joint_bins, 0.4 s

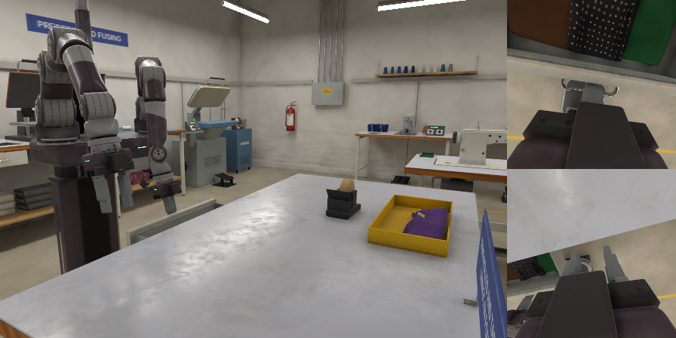R joints 16 36 26 69 5 37 -20, 562 -319 965, 20 0 -98, 0 -100 0, 44. L joints -34 14 81 74 86 -9 -48, 342 36 799, 24 2 -97, 8 -100 0, 0. Torso joints 747. Base. Camera 1263 -771 1195, -57 80 -19, 82 58 0

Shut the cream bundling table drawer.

128 128 128 128 128 128 128 120 134 125 157 86 106 113 141 0 128 128 128 128
